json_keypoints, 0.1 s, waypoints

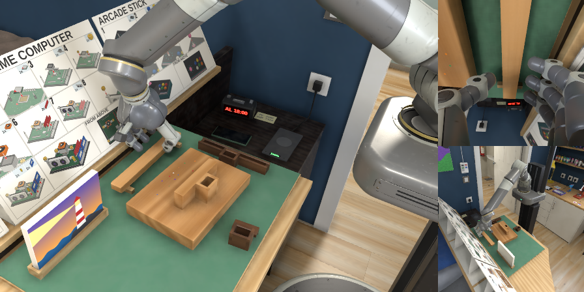R 635 133 69, 1 -36 -93, 100 2 0, 46, tips 0 -36 176, 30 33 178, 0 33 178, -30 33 178. Base. Camera 128 803 709, 35 -71 -61, -87 -49 8
{"arm": {"points": [634.2, 175.6, 181.4, 601.9, 131.9, 69.4, 667.8, 133.5, 69.2], "thumb": [0.0, -35.9, 175.6], "index": [30.3, 33.4, 177.9], "middle": [0.0, 33.3, 177.9], "ring": [-30.3, 33.3, 177.9]}, "base": [0.0, 0.0, 0.000]}

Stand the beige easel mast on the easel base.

{"arm": {"points": [633.3, 169.8, 161.3, 601.7, 126.4, 49.1, 667.7, 128.8, 49.0], "thumb": [0.0, -35.8, 175.7], "index": [30.3, 33.7, 177.9], "middle": [0.0, 33.7, 177.9], "ring": [-30.3, 33.7, 177.9]}}
